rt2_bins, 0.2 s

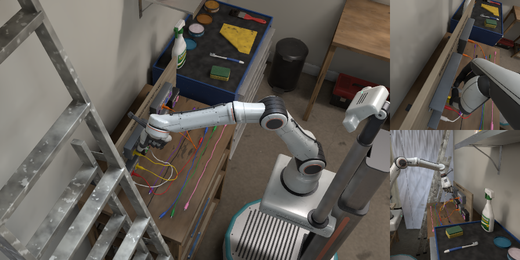R 730 219 194, 36 31 -88, -2 -94 -34, 0, tips 24 57 154, 26 81 157, 9 64 89, -14 61 80, -31 59 72. Base. Camera 177 1174 1737, 20 -58 -79, -92 -38 5

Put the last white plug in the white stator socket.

0 129 127 125 128 128 128 255 128 128 128 128 128 128 128 128 128 128 128 128 128 128 128 128 128 128
